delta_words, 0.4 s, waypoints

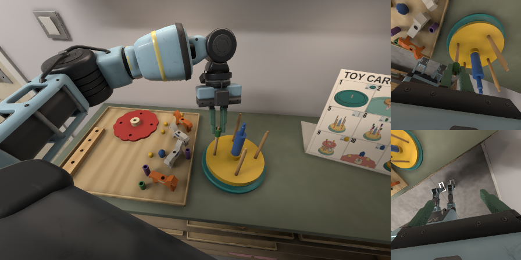R 304 127 7, 0 100 0, 92 0 -39, 110. L 65 323 320, 6 92 -38, 99 0 14, 17. Base. Head 23 46. Camera 491, 0 72 70, 100 0 0

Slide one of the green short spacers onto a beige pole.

L down 54 tipaway 0 close 9
